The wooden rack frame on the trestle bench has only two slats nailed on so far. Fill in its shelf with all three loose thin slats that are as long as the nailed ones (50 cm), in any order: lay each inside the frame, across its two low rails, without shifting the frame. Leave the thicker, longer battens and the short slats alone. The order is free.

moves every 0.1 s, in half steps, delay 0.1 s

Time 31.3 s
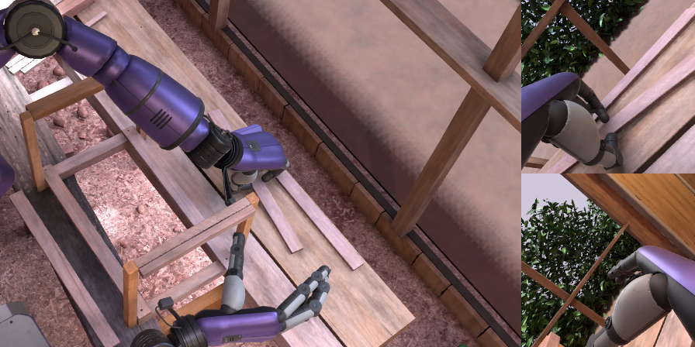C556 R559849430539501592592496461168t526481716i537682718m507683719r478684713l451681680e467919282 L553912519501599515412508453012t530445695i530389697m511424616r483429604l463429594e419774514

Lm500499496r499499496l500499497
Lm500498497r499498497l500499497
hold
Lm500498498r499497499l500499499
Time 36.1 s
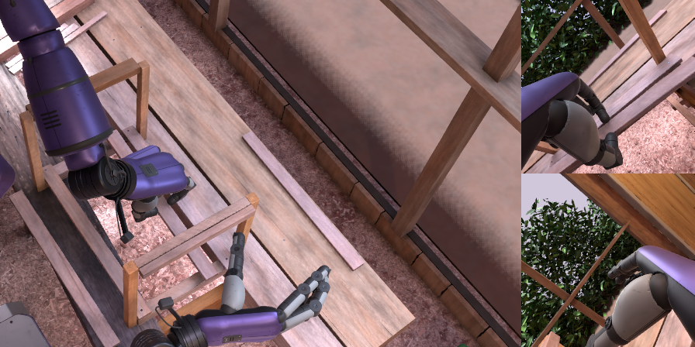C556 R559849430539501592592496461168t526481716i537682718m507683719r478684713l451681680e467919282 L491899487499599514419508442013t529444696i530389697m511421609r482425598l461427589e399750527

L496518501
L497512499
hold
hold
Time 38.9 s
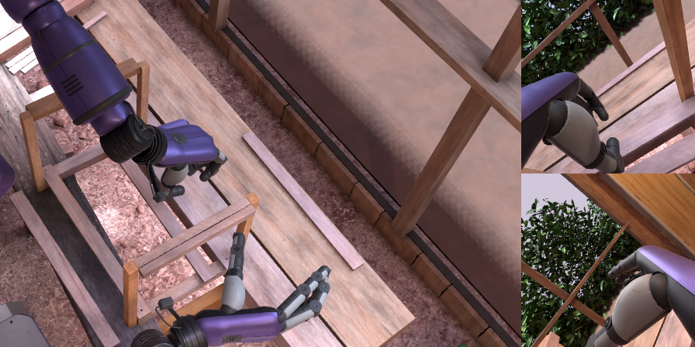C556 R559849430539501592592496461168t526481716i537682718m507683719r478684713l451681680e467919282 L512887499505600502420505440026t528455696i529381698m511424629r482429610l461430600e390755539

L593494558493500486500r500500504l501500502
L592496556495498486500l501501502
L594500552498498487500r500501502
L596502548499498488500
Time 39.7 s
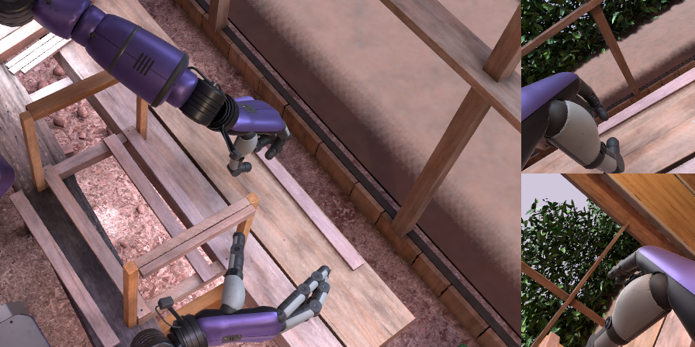C556 R559849430540501592592496460168t526481716i537682718m507683719r478684713l451681680e467919282 L555887520509599492419502441026t529455696i529381698m511424629r483430616l463431604e404779537

L597532480514496495500
L587534460517496496500
L569536453517496496500
L552536455514498495500
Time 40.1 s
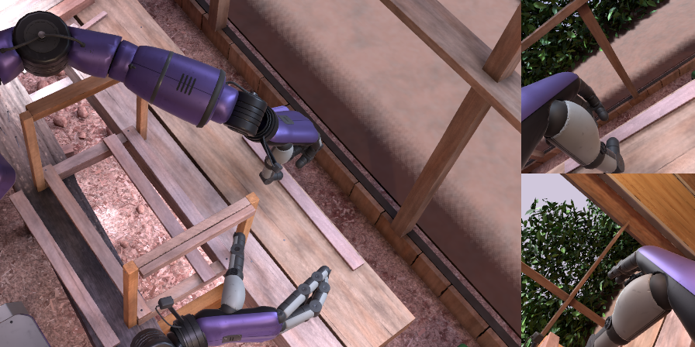C556 R559849430540501592592496460168t526481716i537682718m507683719r478684713l451681680e467919282 L575894517504600495419500441026t528455696i529381698m511424629r483430616l463431604e422795516

L532536466511498495500
L517534479508498494500
L507524488
hold
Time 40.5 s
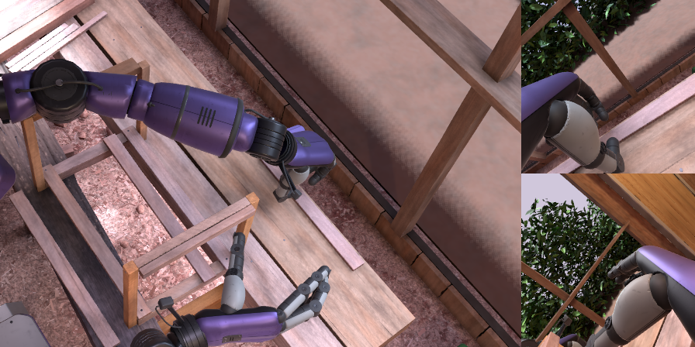C556 R559849430540501592592496460168t526481716i537682718m507683719r478684713l451681680e467919282 L583902510501600500419500441026t529455696i529381698m511424629r483430616l463431604e431806497

hold
hold
hold
hold
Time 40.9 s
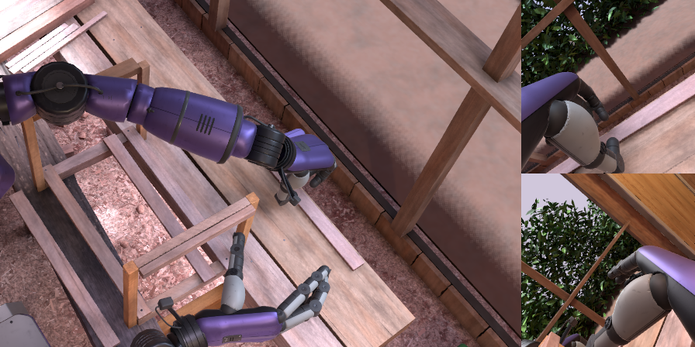C556 R559849430539501592592496461168t526481716i537682718m507683719r478684713l451681680e467919282 L584903510503600502420504440026t529455696i529381698m511424629r483430616l463431604e431807498

Le515522458
Le516514453
Le516516455
Le516522455
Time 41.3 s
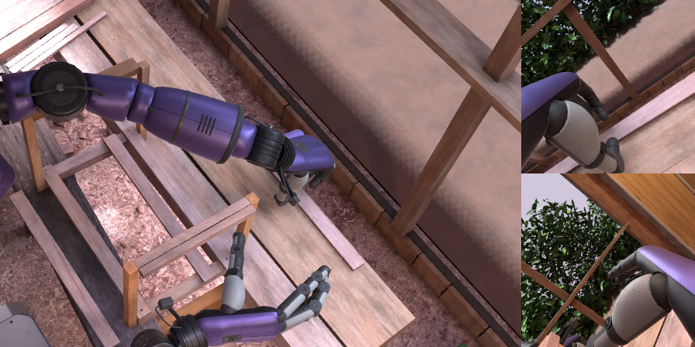C556 R559849430540501592592496461168t526481716i537682718m507683719r478684713l451681680e467919282 L584904510503600501420503441026t529455696i529381698m511424629r483430616l463431604e432804497

Le516524455
L494494495
Le516532460
hold
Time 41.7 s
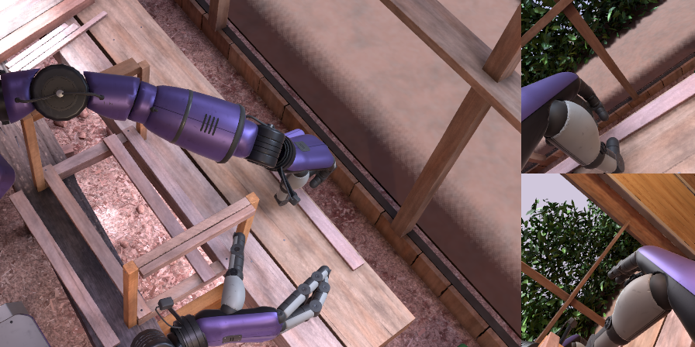C556 R559849430540501592592496461168t526481716i537682718m507683719r478684713l451681680e467919282 L584903510504600501420503441026t529455696i529381698m511424629r483430616l463431604e432799494

Le516538463
hold
hold
hold
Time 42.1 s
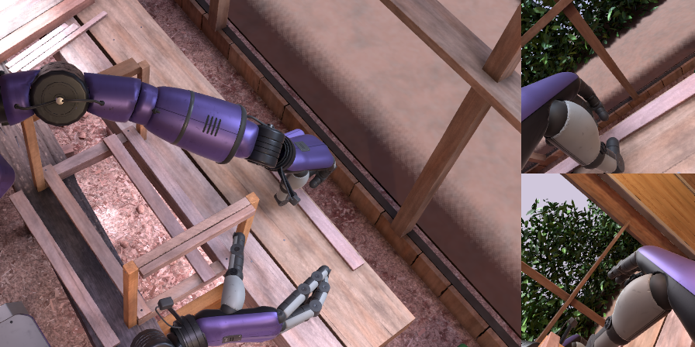C556 R559849430540501592592496461168t526481716i537682718m507683719r478684713l451681680e467919282 L584903510504600501420503440026t529455696i529381698m511424629r483430616l463431604e433796490

hold
L493502497502500499500
L493512497503500498500
L492522496505500497500
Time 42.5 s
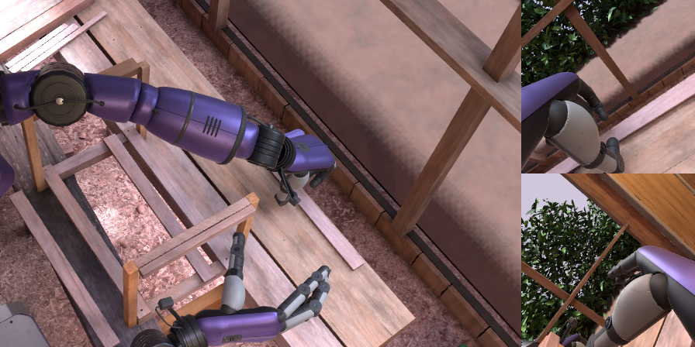C556 R559849430539501592592496461168t526481716i537682718m507683719r478684713l451681680e467919282 L584904510503600501420504440026t529455696i529381698m511424629r483430616l463431604e433796490

L492524496504500495500
L493520497
L493514497
L493512497502500499500
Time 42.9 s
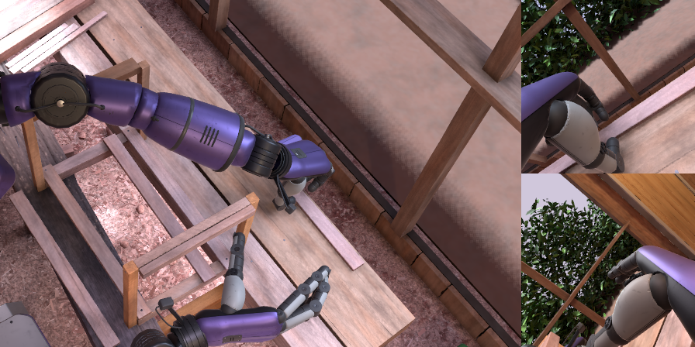C556 R559849430539501592592496461168t526481716i537682718m507683719r478684713l451681680e467919282 L584909510506600504420507440026t529455696i529381698m511424629r483430616l463431604e433797490

L495506496
L495502496t501496500i501504500
hold
Li500506500
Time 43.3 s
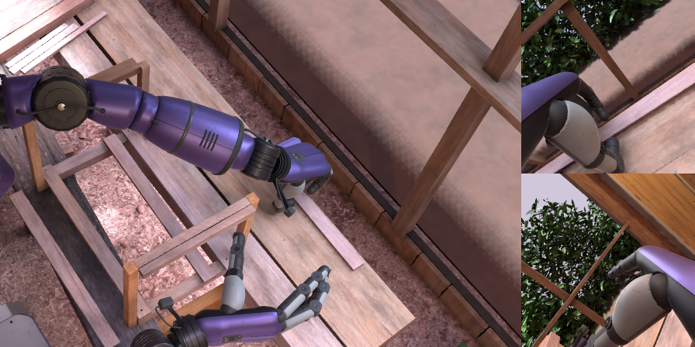C556 R559849430539501592592496461168t526481716i537682718m507683719r478684713l451681680e467919282 L584912510506600504420507440025t529454696i529382698m511424629r483430616l463431604e434799489

Lt500495500i500505500
Lt500494500i500505500
Li501506499
Lt500501500i500502499
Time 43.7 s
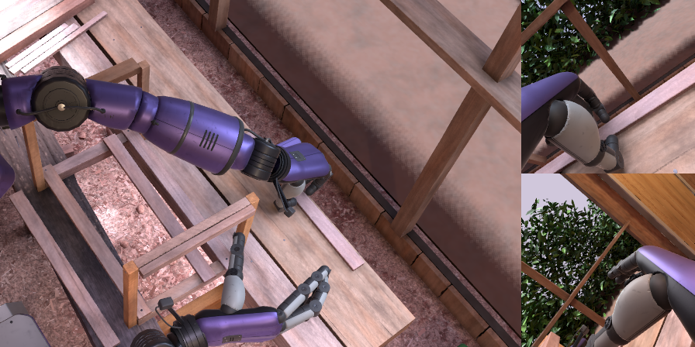C556 R559849430539501592592496461168t526481716i537682718m507683719r478684713l451681680e467919282 L584912510506600504420507440016t529449696i529388698m511424629r483430616l463431604e434799489

Lt500495498i501507497m500499497r500499496l501500497
Lt501490497i502512495m500501494r500500495l501499495
Lt501487496i502514494m500501494r500500495
Lm500500494r500500495l501499496
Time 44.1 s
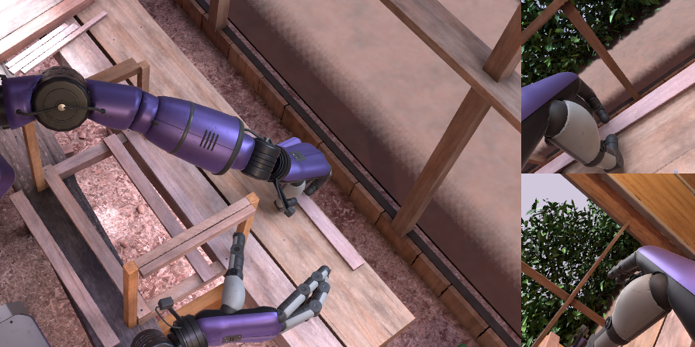C556 R559849430539501592592496461168t526481716i537682718m507683719r478684713l451681680e467919282 L584912510506600504420507440015t529448695i530390698m511424626r483430612l463431601e434799489

Lt501486496i502514494m500500494r500499495l501499496
Li502514495m500500495r500499495l501499496
Lm500500495r500499495l500499496
Lm500500495r499499495l500499496
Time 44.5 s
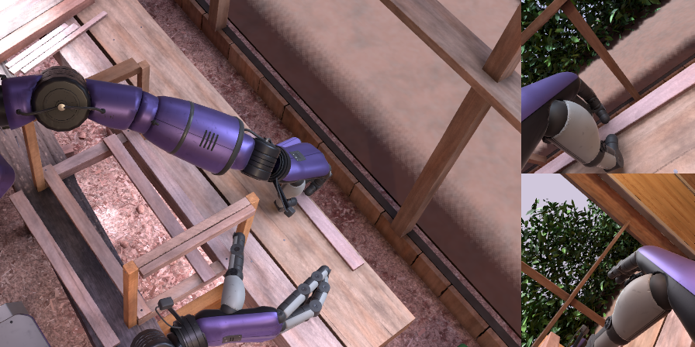C556 R559849430539501592592496461168t526481716i537682718m507683719r478684713l451681680e467919282 L584912510506600504420507440014t529448695i530391697m511425618r483429606l463429596e434799489

L494498495m500499495r499499495l500499496
hold
Lm500498497r500498497l500499497
hold
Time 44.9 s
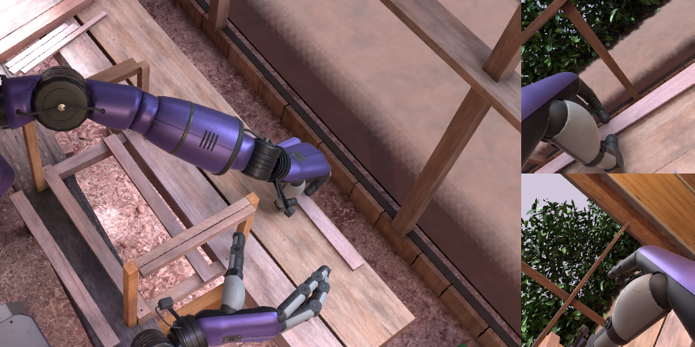C556 R559849430539501592592496461168t526481716i537682718m507683719r478684713l451681680e467919282 L584912510506600504420507440014t529448695i530391698m511424612r483429600l462428591e434799489

Lm500498498r500497498
hold
hold
hold
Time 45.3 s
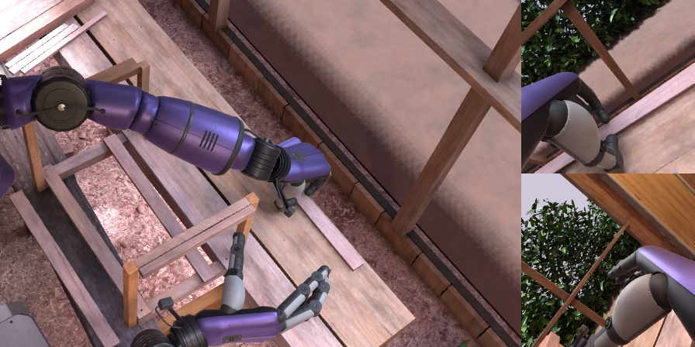C556 R559849430539501592592496461168t526481716i537682718m507683719r478684713l451681680e467919282 L584912510506600504420507440015t529448695i530391698m511421610r483426598l462427589e434799489

L493496497
L493494497
L495488496
L495480496
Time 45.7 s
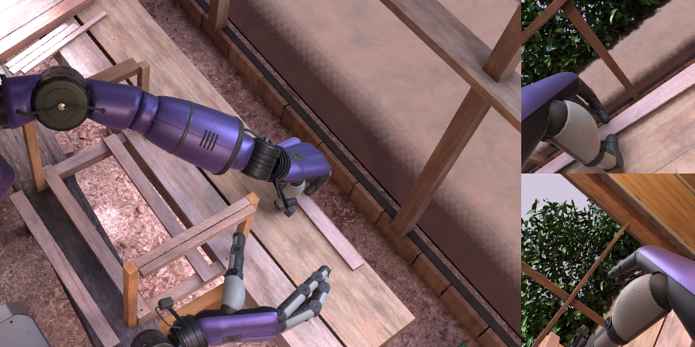C556 R559849430539501592592496461168t526481716i537682718m507683719r478684713l451681680e467919282 L584912510506600504420507440015t529448696i530391698m511421610r483426598l462427589e434799489

L495470496
L493464497500500500500
L495464496
L495470496
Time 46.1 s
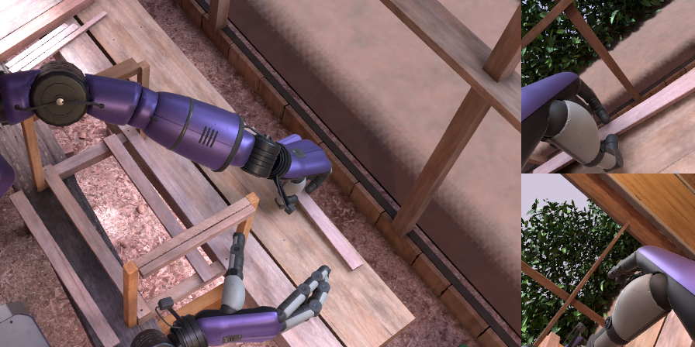C556 R559849430539501592592496461168t526481716i537682718m507683719r478684713l451681680e467919282 L584907510506600504420508440015t529448696i530392698m511421610r483426598l462427589e433795490

hold
hold
hold
L492494498
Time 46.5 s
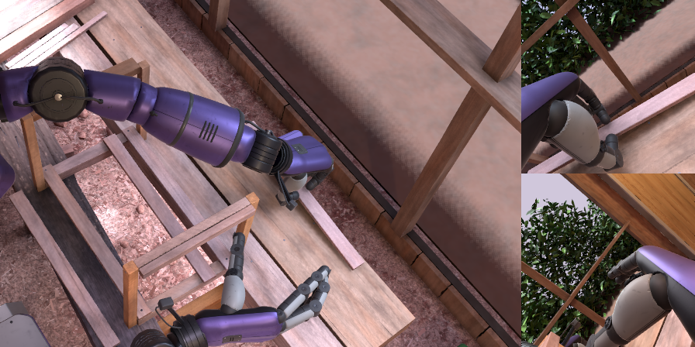C556 R559849430539501592592496461168t526481716i537682718m507683719r478684713l451681680e467919282 L584904510506600504420507440014t529447696i530392698m511421610r483426598l462427589e433794491

L481494501
L470494506502502499500
L458494509
L447492512498504501500
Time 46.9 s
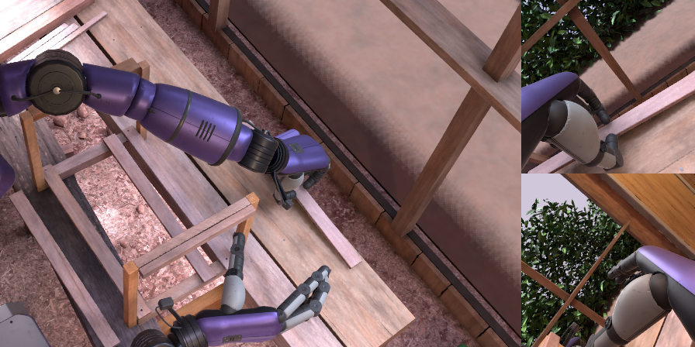C556 R559849430539500592592496461168t526481716i537682718m507683719r478684713l451681680e467919282 L581904511507600505420508441014t529447696i530392698m511421610r483426598l462427589e431789493

L438490516
L436488520499504503500
L436488520498506504500
L441490516
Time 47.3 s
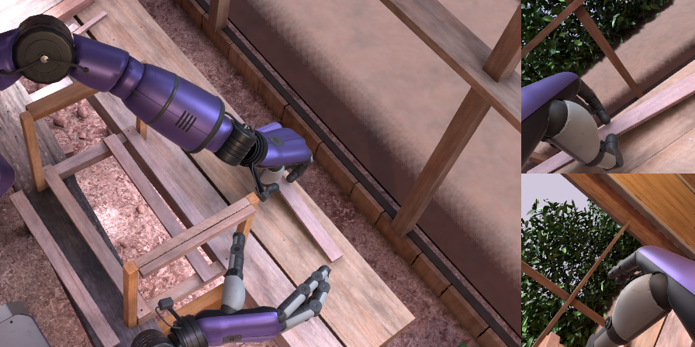C556 R559849430539500592592496461168t526481716i537682718m507683719r478684713l451681680e467919282 L569903516509599505419510443014t529447696i530392698m511421610r483426598l462427589e425773501

L447490514499504506500
L454492510499504506500
L461492510
L463494510499502506500
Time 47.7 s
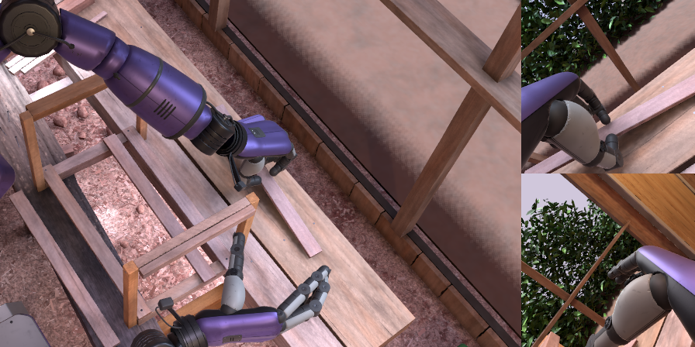C556 R559849430539500592592496461168t526481716i537682718m507683719r478684713l451681680e467919282 L558902519509600504416510446014t529447696i530392698m511421610r483426598l462427589e418763508

L470494506
L478494503
L487496499499500503500
hold
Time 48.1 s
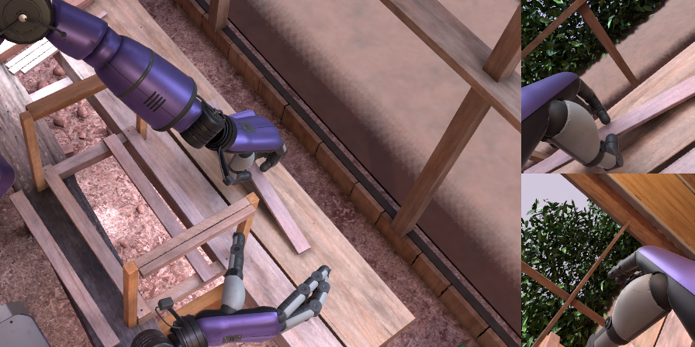C556 R559849430539500592592496461168t526481716i537682718m507683719r478684713l451681680e467919282 L552901521507600504416508447014t529447696i530392698m511421610r483426598l462427589e414760512

hold
hold
L496500501
L490508507
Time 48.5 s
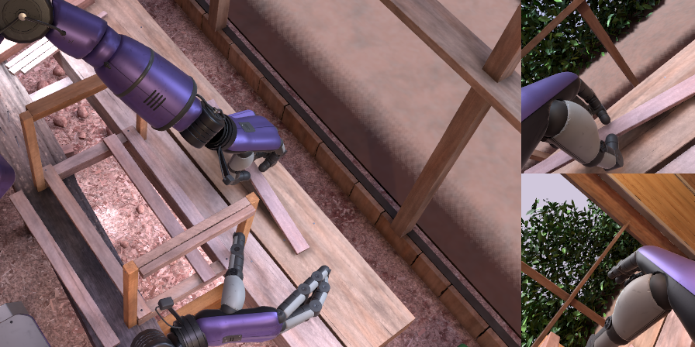C556 R559849430539501592592496461168t526481716i537682718m507683719r478684713l451681680e467919282 L551901521506600504416507447014t529447696i530392698m511421610r483426598l462427589e414760512

L485516510
L483522514499502498500
L482526512
L485524510
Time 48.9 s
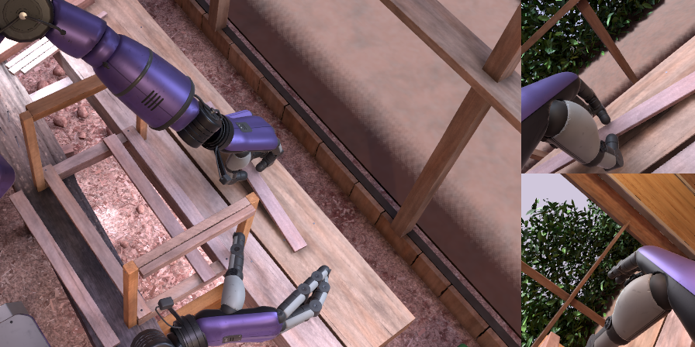C556 R559849430539501592592496461168t526481716i537682718m507683719r478684713l451681680e467919282 L549905523506600504415507447014t529447696i530392698m511421610r483426598l462427589e414761514

L491520504
L494512502
L494508499
hold
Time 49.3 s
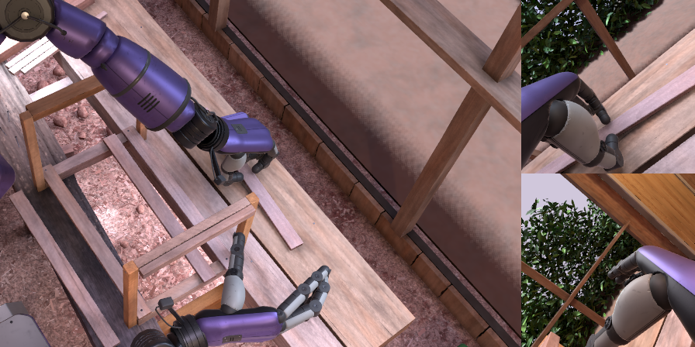C556 R559849430539501592592496461168t526481716i537682718m507683719r478684713l451681680e467919282 L547910525507600503415507448014t530447696i530392698m511421610r483426598l462427589e414764517

L496500498
hold
hold
Lt501491498i502508497
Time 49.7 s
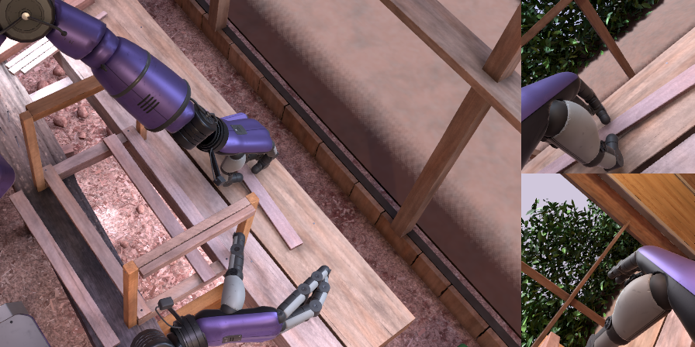C556 R559849430539501592592496461168t526481716i537682718m507683719r478684713l451681680e467919282 L547910525507600503415508447014t530447696i530392698m511421610r483426598l462427589e414764517

Lt500499500i500501500
Lt500501500i500499500
Lt500503500i500497500
Lt500505500i500496500
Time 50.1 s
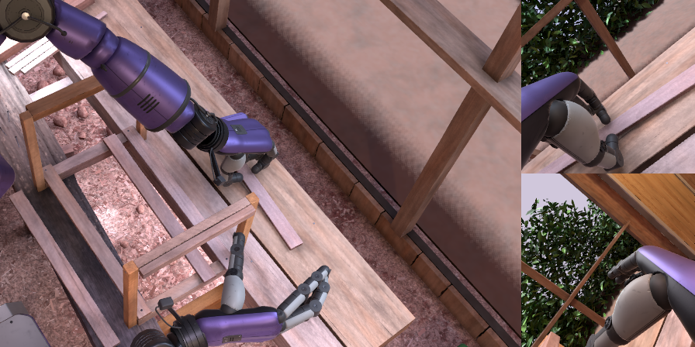C556 R559849430539501592592496461168t526481716i537682718m507683719r478684713l451681680e467919282 L547910525507600503415508447014t530447696i530392698m511421610r483426598l462427589e414764517

Lt500507500i499492500m500501503r500501503l500501502
Lt499506500i498491500m500501510r500505505l500501503
Li499494500m500503513r500503510l501503509
Lt499501500m500502513r500501507l501502505
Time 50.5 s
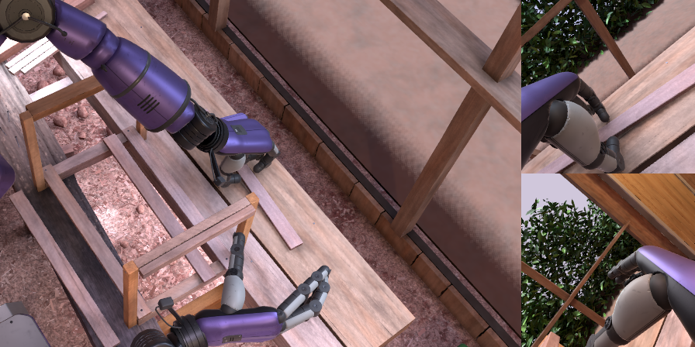C556 R559849430539501592592496461168t526481716i537682718m507683719r478684713l451681680e467919282 L547911525507600503415508447025t529454696i529383698m511422614r483428601l461428591e414764517

Lm499501509r500500505l502504506
Lm499499506r500500504l502502505
L498496497503500501500l501502505
L502494492505500504500r500500504
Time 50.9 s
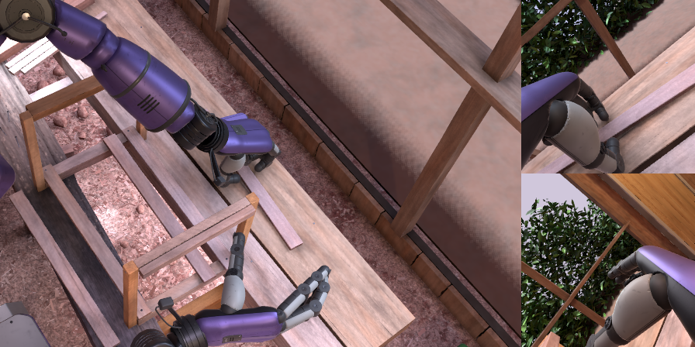C556 R559849430539501592592496461168t526481716i537682718m507683719r478684713l451681680e467919282 L547911525507600503415508448026t528455696i529381698m511424628r483430610l463433599e414764517

L506492484509498506500m500500501r499500504l500499502
L510494476514498507500l500499502
L510496476516498509500
L508498480513498508500r500500501
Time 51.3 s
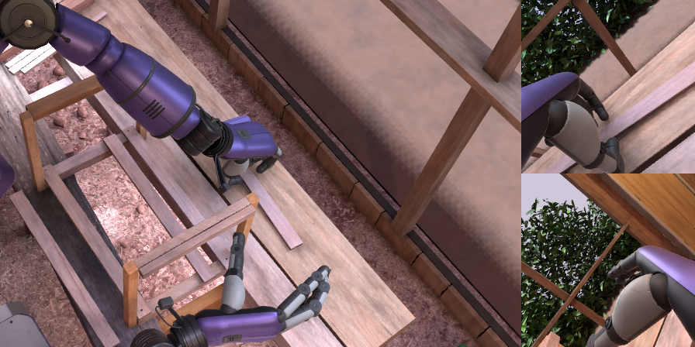C556 R559849430540501592592496461168t526481716i537682718m507683719r478684713l451681680e467919282 L549910523503600509415507447027t528455696i529381698m511424629r482430615l463432603e417765511

L503498491508500504500
L499498496
hold
hold
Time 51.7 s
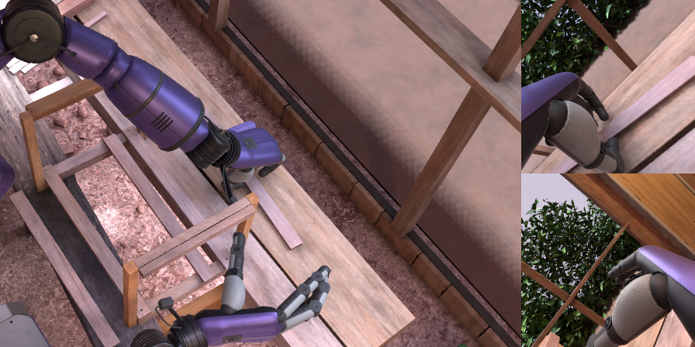C556 R559849430540501592592496461168t526481716i537682718m507683719r478684713l451681680e467919282 L550910521499599515416507447026t528455696i529381698m511424629r482430615l462432604e420766506

hold
L497504499
L497508499
L498508497
